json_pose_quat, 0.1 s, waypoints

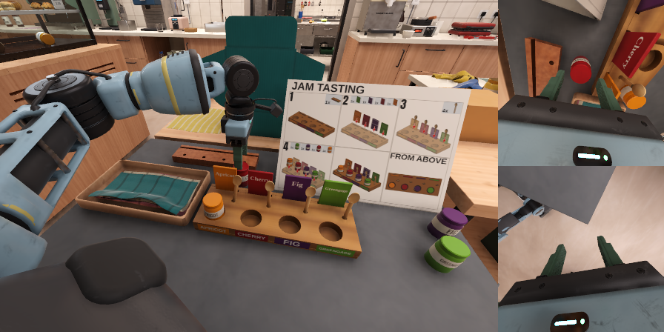R 358 -330 164, 1 0 -100, 91 -41 1, 60. L 550 364 93, -1 0 -100, -86 -51 1, 60. Base. Head 40 38. Camera 217 56 418, 60 51 -62, 64 -77 0
{"right": {"position": [0.358, -0.330, 0.164], "rotation": [0.002, 0.841, 0.541, 0.006], "gripper": 0.060}, "left": {"position": [0.550, 0.364, 0.093], "rotation": [0.003, 0.869, -0.494, -0.005], "gripper": 0.060}, "base": [0.000, 0.000, 0.000], "head": [0.699, 0.663]}

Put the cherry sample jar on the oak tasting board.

{"right": {"position": [0.358, -0.330, 0.165], "rotation": [0.006, 0.841, 0.541, 0.009]}, "left": {"position": [0.549, 0.364, 0.073], "rotation": [0.003, 0.869, -0.494, -0.004]}, "base": [-0.001, 0.000, 0.000], "head": [0.689, 0.664]}
